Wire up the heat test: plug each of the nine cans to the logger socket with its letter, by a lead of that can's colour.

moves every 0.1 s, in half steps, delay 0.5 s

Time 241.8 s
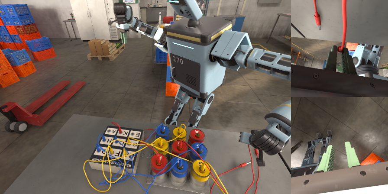C536 R459565525500600500443499582026e476546592 L623646367529580553412500548012e661560371

L430466497476540533500
L429468499479540535500
L429466499480542537500
L428466501484542539500
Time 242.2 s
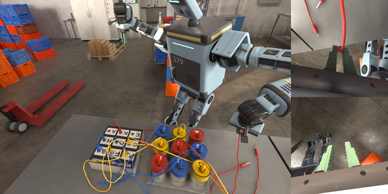C536 R459565525500600500443500582026e476546592 L609634366525594523432500573012e664555374

L428466503486542540500
L425464504490542541500
L424462506493542543500
L426462506498540542500
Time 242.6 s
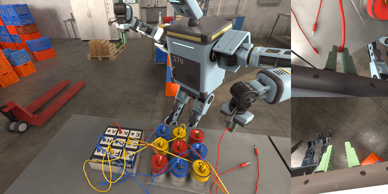C536 R459565525500600500442500582026e476546592 L593626365503600501458500591012e666554375

L430470508500540541500
L436502508502536538500
L448534507502530531500
L470552505501518518500
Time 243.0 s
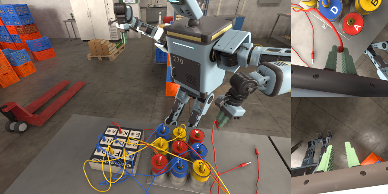C536 R459565525500600500442500582026e476546592 L577618366473596497489500599012e668553377

L490550503
L499530502
L500510500500500500500
hold
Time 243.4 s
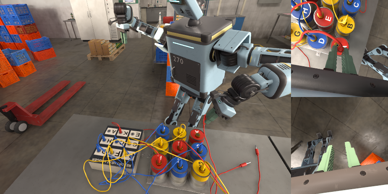C536 R460565525500600500443500582026e476546592 L564618367448585508515500599012e666556375

hold
L502502501
L503508499502500501500
L503514497
